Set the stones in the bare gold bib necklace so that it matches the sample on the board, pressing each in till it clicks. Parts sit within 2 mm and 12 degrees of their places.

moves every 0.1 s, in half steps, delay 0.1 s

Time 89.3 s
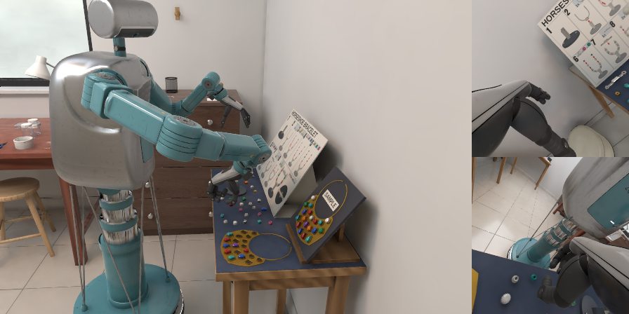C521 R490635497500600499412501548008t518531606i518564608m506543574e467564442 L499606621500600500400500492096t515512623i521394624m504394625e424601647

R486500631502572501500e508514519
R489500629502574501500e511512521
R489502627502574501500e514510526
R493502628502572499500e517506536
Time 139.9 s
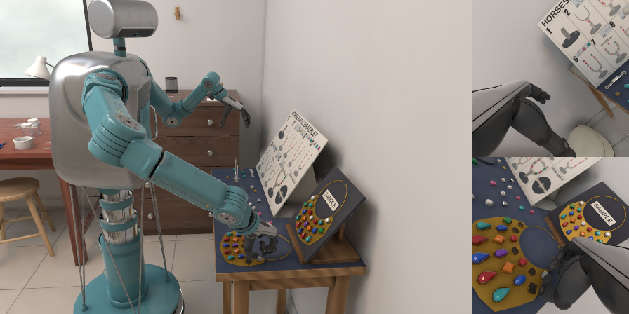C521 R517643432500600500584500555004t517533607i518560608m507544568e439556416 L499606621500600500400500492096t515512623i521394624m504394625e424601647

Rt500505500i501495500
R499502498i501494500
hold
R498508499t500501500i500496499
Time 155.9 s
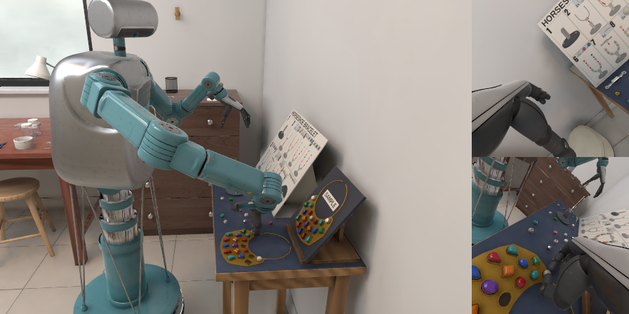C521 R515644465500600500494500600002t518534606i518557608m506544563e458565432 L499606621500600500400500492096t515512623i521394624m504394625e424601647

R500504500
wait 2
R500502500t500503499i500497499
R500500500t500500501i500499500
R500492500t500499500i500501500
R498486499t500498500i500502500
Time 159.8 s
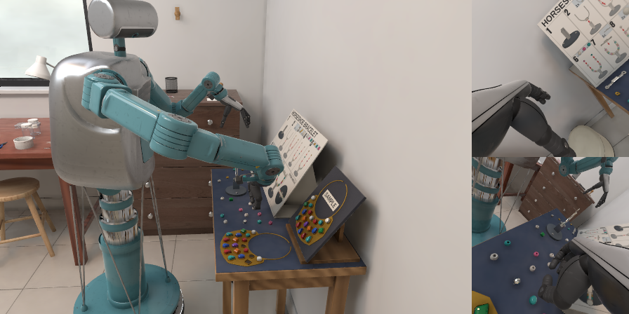C521 R516635491501600498483502598006t517532606i518562608m507544574e464560436 L499606621500600500400500492096t515512623i521394624m504394625e424602647

R503500629496480499500e550506586
R503502629498480499500e545508595
R501506631498480499500e541510604
R502512627496482499500e531514612
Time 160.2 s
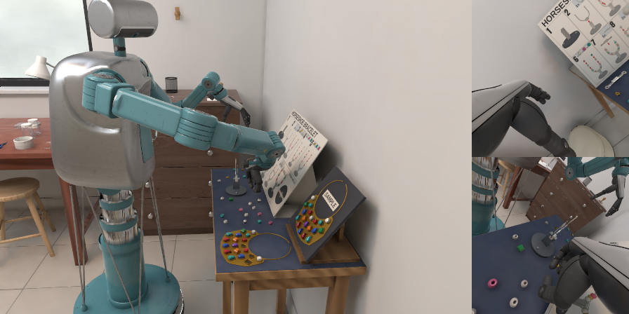C521 R517635518501600495468505595006t517532606i518562608m507544574e475561454 L499606621500600500400500492096t515512623i521394624m504394625e424601647

R502524610497484497500e519522608
R501536589499488498500e505528597
R500542554e499530568
R500540525e494526538
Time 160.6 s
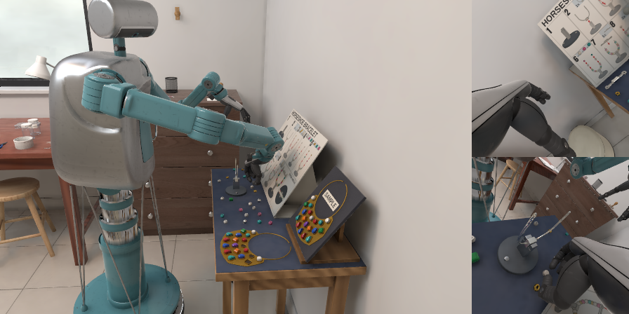C521 R517641540503600493458507591006t517532606i518562608m507544574e479566478 L499606621500600500400500492096t515512623i521394624m504394625e424601647

R500526506e496516515
hold
hold
hold
hold
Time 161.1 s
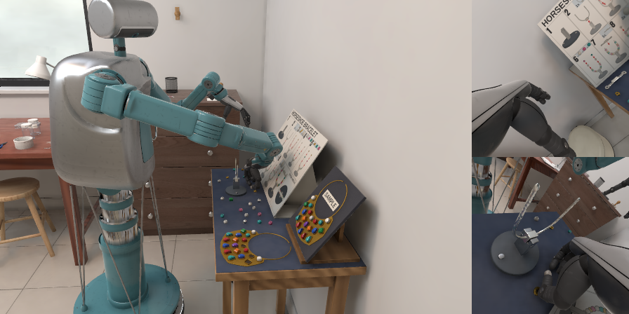C521 R517645542503600493458507591006t517532606i518562608m507544574e479569483 L499606621500600500400500492096t515512623i521394624m504394625e424601647

hold
R502500501t500505500i500495500
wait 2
R500502500i500495500
Rt500499499i500498499
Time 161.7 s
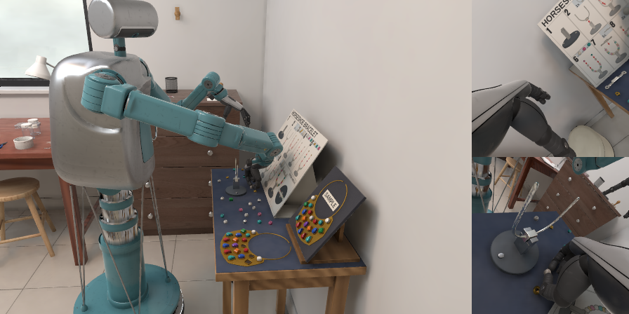C521 R517645542503600494458507591001t517535606i518559608m507544574e479569483 L499606621500600500400500492096t515512623i521394624m504394625e424601647

R500502500t501501498i501497498m500500497
Rt501504497i501496497
R501498498m500500497
R499480496t501506497i501495498m500500497
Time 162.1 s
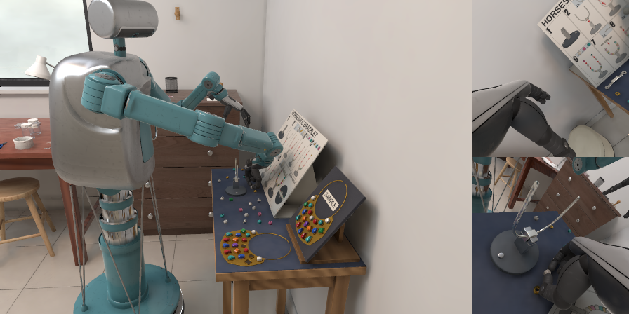C521 R518646542503600493458507591001t518534606i519557607m507544572e479570483 L499606621500600500400500492096t515512623i521394624m504394625e424602647

R498462485502502501500m500500497
R495456455502510501500m500500497
R493460424500522500500m500500497e495462395
R491470394500536500500e480460373
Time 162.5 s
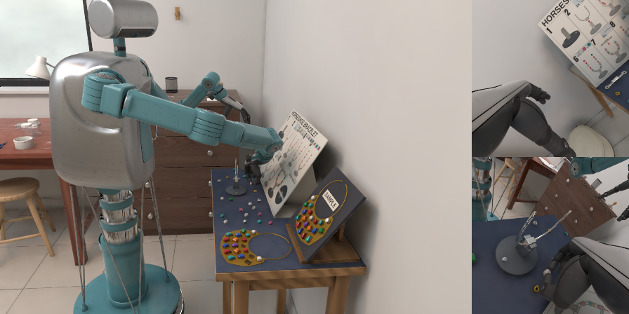C521 R517639537503600494461507592001t518534606i519557608m507544569e479566475 L499606622500600500400500492096t515512623i521394624m504394625e424601647

R487482377499546502500m500500497e460466363
R485492368499556502500e446472368
R485498368501560502500m500500497e435474379
R487500368502562501500e427474392
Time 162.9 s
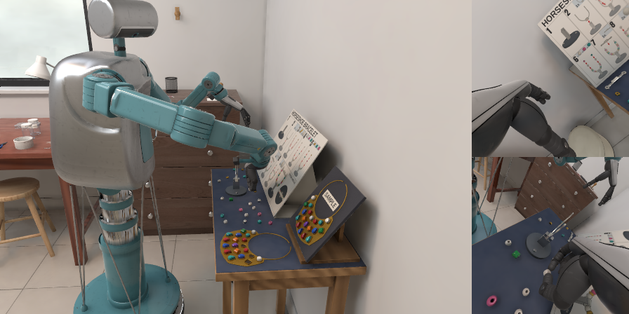C521 R514635509501600493499507600001t518534606i519557608m507544565e468557440 L499606621500600500400500492096t515512623i521394624m504394625e424601647

R487500368500564500500
R487500368499564502500m500501499
R487502368499562502500
R488504366499558502500e418484441
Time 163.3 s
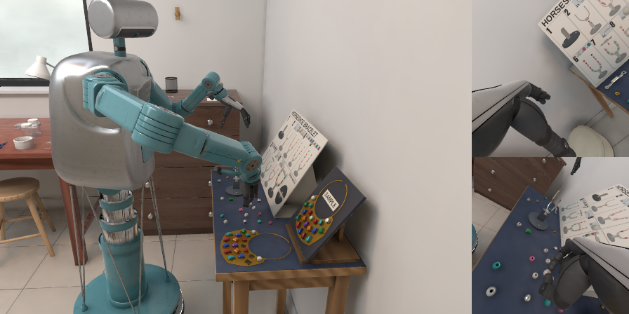C521 R511635484498600494539506592001t518534606i519557608m507544564e455553426 L499606621500600500400500492096t515512623i521394624m504394625e424602647

R487506370498552499500e425486453
R488512383498542499500e440496468
R489520400500530500500e454502478
R494528430500516500500
